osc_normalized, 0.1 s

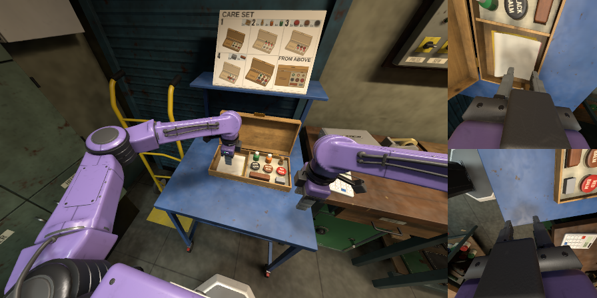R 422 -151 967, 0 0 -100, 100 1 0, 44. L 571 119 924, 16 0 -99, -99 -2 -16, 36. Base. Camera 129 22 1412, 70 20 -69, 27 -96 0

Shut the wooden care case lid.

[0.000, 0.000, 0.000, 0.000, 0.000, 0.000, 0.07, 0.001, -0.003, 0.013, 0.010, -0.011, -0.021, 0.23, 0.000, 0.000, 0.000]
